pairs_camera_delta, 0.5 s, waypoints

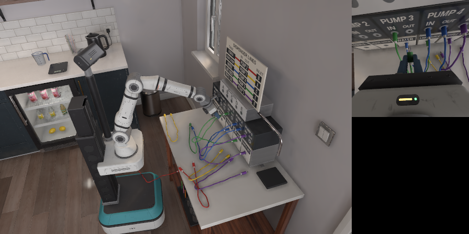R 263 -9 1567, 56 54 63, 26 60 -75, 14. Base. Camera 1997, -6 -78 -63

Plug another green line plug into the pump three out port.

position x=+51 y=+19 z=+26 rotation rx=-0.6 ry=-0.8 rz=+0.9 grip=-14 | base forward=+0 left=+0 turn_left=+0.0
